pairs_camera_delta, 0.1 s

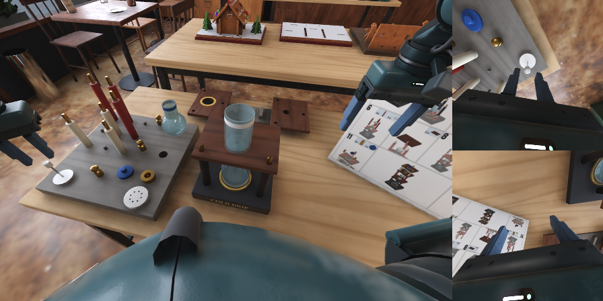R 295 -49 375, -1 66 75, -99 -12 9, 88. L -435 13 421, 0 65 76, -86 38 -33, 32. Base. Head -11 49. Camera 1173, 0 -65 -76

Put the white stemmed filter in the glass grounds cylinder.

L: position x=+0 y=+4 z=+6 rotation rx=+0.0 ry=-0.1 rz=+0.0 | base forward=+0 left=+0 turn_left=+0.0
